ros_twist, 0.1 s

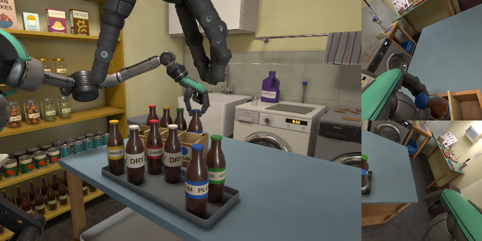R 400 -300 355, 0 0 -100, 100 0 0, 96, tips 15 -12 123, 21 106 124, 4 106 125, -13 107 122, -28 104 102. L 637 271 176, 0 0 -100, -96 28 -1, 17, tips 14 -28 124, 24 -60 125, 5 -60 125, -10 -43 56, -22 -42 51. Base. Camera 359 -559 368, 25 94 -25, 97 -25 1

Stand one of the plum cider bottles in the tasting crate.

right_twist: {linear: {x: 0.000, y: 0.000, z: 0.000}, angular: {x: 0.00, y: 0.00, z: 0.00}}
right_gripper: {position: 0.096}
right_thumb: {thumb_x: 0.000, thumb_y: 0.000, thumb_z: 0.000}
right_index: {index_x: 0.000, index_y: 0.000, index_z: 0.000}
right_middle: {middle_x: 0.000, middle_y: 0.000, middle_z: 0.000}
right_ring: {ring_x: 0.000, ring_y: 0.000, ring_z: 0.000}
right_little: {little_x: 0.000, little_y: 0.000, little_z: 0.000}
left_twist: {linear: {x: 0.003, y: -0.003, z: -0.004}, angular: {x: 0.00, y: 0.00, z: 0.00}}
left_gripper: {position: 0.002}
left_thumb: {thumb_x: 0.000, thumb_y: 0.000, thumb_z: 0.000}
left_index: {index_x: 0.000, index_y: 0.000, index_z: 0.000}
left_middle: {middle_x: 0.000, middle_y: 0.000, middle_z: 0.000}
left_ring: {ring_x: 0.000, ring_y: 0.000, ring_z: 0.000}
left_little: {little_x: 0.000, little_y: 0.000, little_z: 0.000}
cmd_vel: {linear: {x: 0.000, y: 0.000}, angular: {z: 0.00}}
